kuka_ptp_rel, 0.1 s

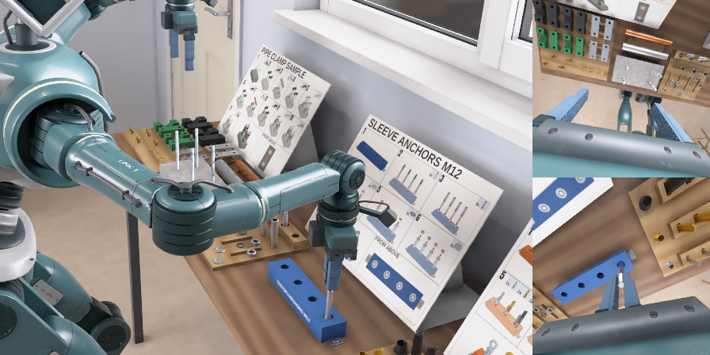R joints 76 71 -77 90 -95 90 -146, 455 -442 872, -1 0 -100, -27 -96 0, 10. L joints 115 55 -87 106 -69 108 -125, 402 253 1089, 0 0 -100, 0 -100 0, 110. Torso joints 336. Base. Camera -84 -1330 1547, 38 82 -42, 92 -40 4

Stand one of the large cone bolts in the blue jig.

R: PTP_REL {A1 -0.50, A2 -0.06, A3 -0.18, A4 -0.08, A5 -0.18, A6 -0.66, A7 0.01}
R: GRIP(0.0)
